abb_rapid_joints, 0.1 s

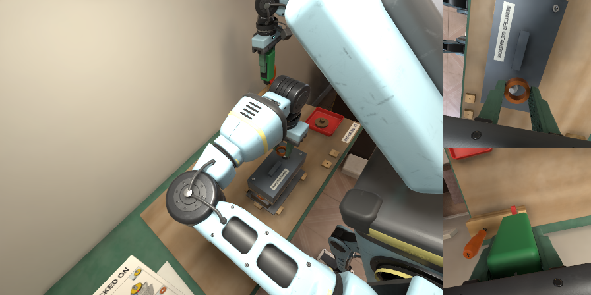R joints 130 34 -89 67 -81 104 -146, 603 -271 280, -1 0 -100, -1 100 0, 42. L joints 117 9 -82 106 94 -98 7, 386 -29 190, 0 1 -100, 100 0 0, 33. Torso joints 424. Base. Camera 210 320 706, 51 -37 -78, -74 -65 -17
T_ROB_R: MoveAbsJ [129.7,34.0,-89.1,66.8,-81.5,103.8,-146.4], vmax, fine, tool0;
T_ROB_R: g_MoveTo 41.9;
T_ROB_L: MoveAbsJ [117.1,9.1,-82.0,105.5,94.4,-98.0,6.7], vmax, fine, tool0;
T_ROB_L: g_MoveTo 32.8;
Set_torso [424.1];
Set_base [0.0,0.0,0.0];

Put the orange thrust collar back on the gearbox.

T_ROB_R: MoveAbsJ [128.7,29.5,-90.0,52.7,-84.1,102.9,-156.0], vmax, fine, tool0;
T_ROB_R: g_MoveTo 31.8;
T_ROB_L: MoveAbsJ [115.8,6.5,-83.2,104.3,92.5,-96.7,7.8], vmax, fine, tool0;
T_ROB_L: g_MoveTo 22.9;
Set_base [-0.1,0.0,0.0];
